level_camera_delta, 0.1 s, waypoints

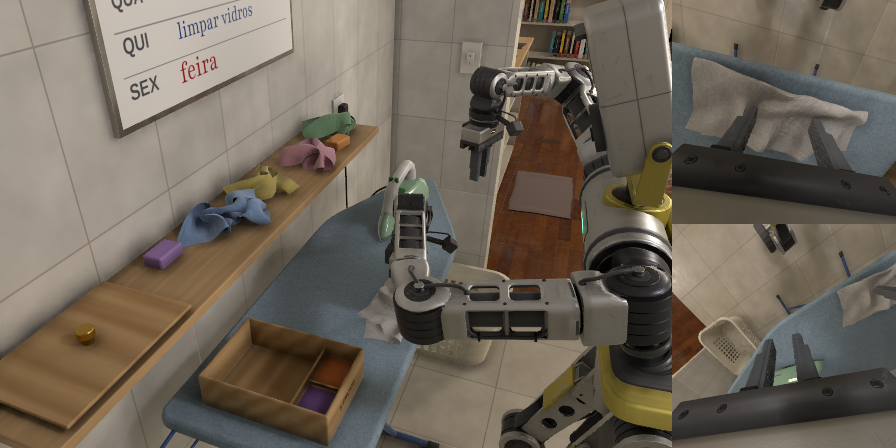R 316 541 1161, 0 100 0, -68 1 -74, 22. L 137 732 961, 0 100 -1, -39 -1 -92, 65. Base. Camera 1653, -1 50 87, 100 2 0

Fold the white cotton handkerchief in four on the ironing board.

R500501500500500500500 L508502497501500500501
